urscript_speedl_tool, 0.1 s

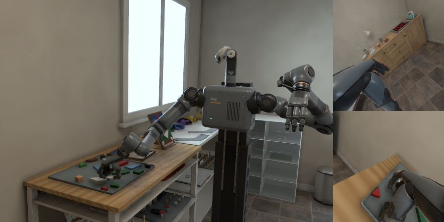R -262 545 1312, -1 100 0, -97 0 25, 21, tips 17 20 107, 26 72 109, 6 44 75, -13 40 67. L 496 206 1077, 0 100 0, 47 0 88, 96, tips 17 13 122, 29 -106 123, 6 -107 125, -18 -107 121. Base. Camera 603, 0 15 99, 100 -3 0

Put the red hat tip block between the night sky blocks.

speedl(in_tool([-0.003, 0.011, 0.026, -0.01, -0.01, -0.19]), a=5) # right
rq_move(199) # right
set_thumb([0.000, 0.000, 0.000]) # right
set_index([0.000, 0.000, 0.000]) # right
set_middle([0.000, 0.000, 0.000]) # right
set_ring([0.000, 0.000, 0.000]) # right
speedl(in_tool([0.000, 0.000, 0.000, 0.00, 0.00, 0.00]), a=5) # left
rq_move(0) # left
set_thumb([0.000, 0.000, 0.000]) # left
set_index([0.000, 0.000, 0.000]) # left
set_middle([0.000, 0.000, 0.000]) # left
set_ring([0.000, 0.000, 0.000]) # left
set_base([0.000, 0.000, 0.00])
